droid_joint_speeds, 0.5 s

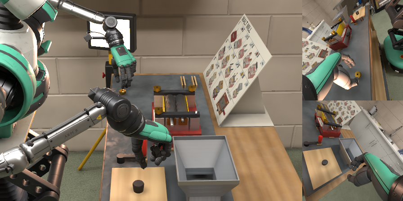R joints -24 82 41 132 88 -63 3, 414 -269 203, 0 0 -100, 82 57 0, 18, tips 15 31 124, 23 63 125, 6 64 125, -10 40 66, -21 39 60. L joints 83 110 -97 113 126 -52 -76, 330 413 65, 0 -1 -100, -50 87 -1, 40, tips 15 -20 124, 24 -74 125, 7 -74 125, -10 -40 66, -21 -39 59. Torso joints 215. Base. Camera 385 -1152 858, 3 87 -49, 100 -4 0

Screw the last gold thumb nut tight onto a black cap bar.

[0.00, 0.00, 0.00, 0.00, 0.00, 0.00, 0.00, 0.81, 0.000, 0.000, 0.000, 0.000, 0.000, 0.000, 0.000, 0.000, 0.000, 0.000, 0.000, 0.000, 0.000, 0.000, 0.000, -0.01, 0.00, -0.01, -0.01, 0.01, 0.01, -0.01, 0.59, 0.000, 0.000, 0.000, 0.000, 0.000, 0.000, 0.000, 0.000, 0.000, 0.000, 0.000, 0.000, 0.000, 0.000, 0.000, 0.000, 0.000, 0.000, 0.000]
